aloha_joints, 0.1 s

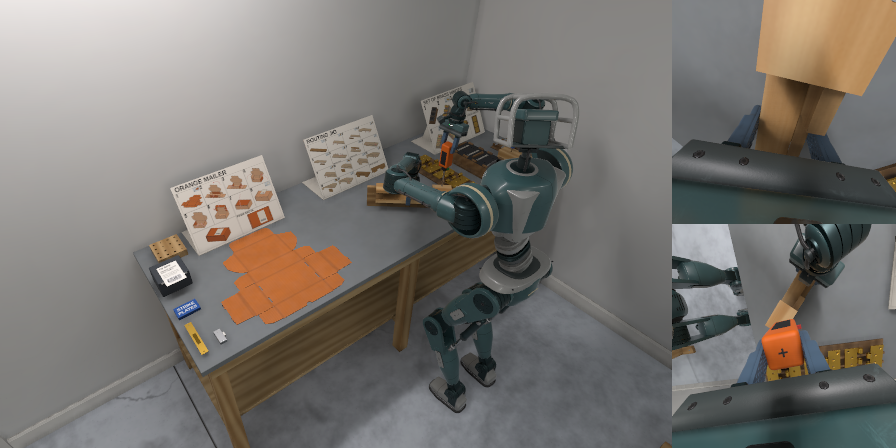R joints 115 38 -95 100 -63 88 148, 433 -110 319, 0 18 -98, 100 8 1, 42. L joints 86 9 -104 69 -89 74 -70, 518 13 62, 1 -2 -100, 76 -65 2, 58. Torso joints 416. Base. Camera -639 1243 1278, 63 -45 -64, -59 -81 -2
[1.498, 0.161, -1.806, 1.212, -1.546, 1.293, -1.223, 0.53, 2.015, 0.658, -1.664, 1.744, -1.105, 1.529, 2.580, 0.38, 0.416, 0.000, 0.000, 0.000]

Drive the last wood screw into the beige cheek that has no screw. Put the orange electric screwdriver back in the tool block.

[1.493, 0.154, -1.809, 1.198, -1.540, 1.300, -1.234, 0.16, 1.988, 0.666, -1.680, 1.758, -1.121, 1.495, 2.591, 0.29, 0.415, 0.000, 0.000, 0.000]
